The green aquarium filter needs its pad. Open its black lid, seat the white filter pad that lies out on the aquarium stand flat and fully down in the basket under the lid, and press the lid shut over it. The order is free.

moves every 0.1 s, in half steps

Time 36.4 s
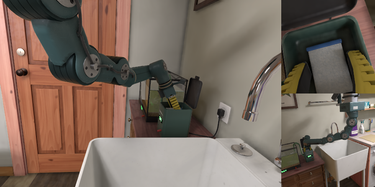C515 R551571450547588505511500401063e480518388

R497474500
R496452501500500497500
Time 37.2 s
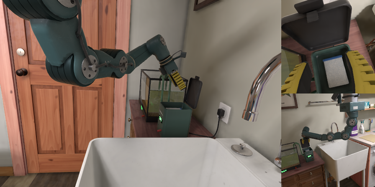C515 R553537451559580507511500401060e478512388

R548414507501500483500
R567430508500500484500
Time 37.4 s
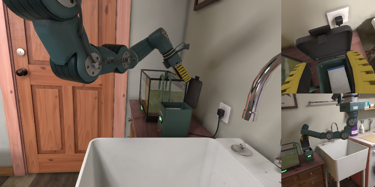C515 R559528451564577508511500401060e480508390

R579446509501500486500
R582472509502500490500
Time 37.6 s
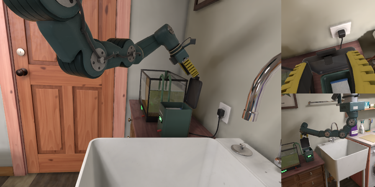C515 R566524452567574507511500401060e484503392

R575492507500500494500
R555502506
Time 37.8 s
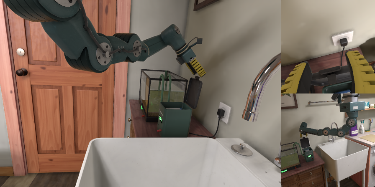C515 R574523453568573507511500401060e488499394

R532504504
R515504503502500499500
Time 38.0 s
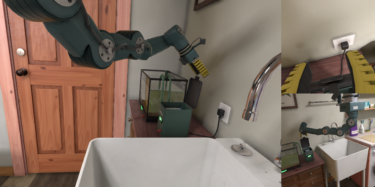C515 R578523453568573507511499401060e490497395

hold
R500502500
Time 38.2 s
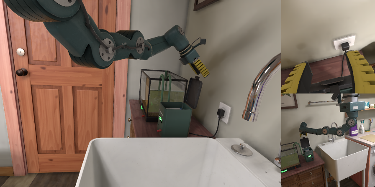C515 R579523454569572507511500401060e491496395

hold
R500502500500500500497
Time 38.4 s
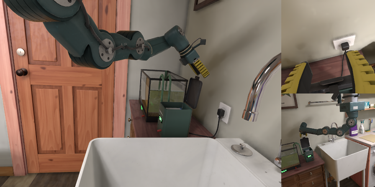C515 R579524453569572508511500401060e491497395

R498512501
R494524500
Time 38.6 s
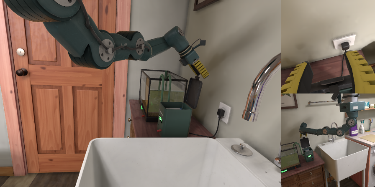C515 R578525453569572507511500401057e491497395

R473526496
R451518495500500503500
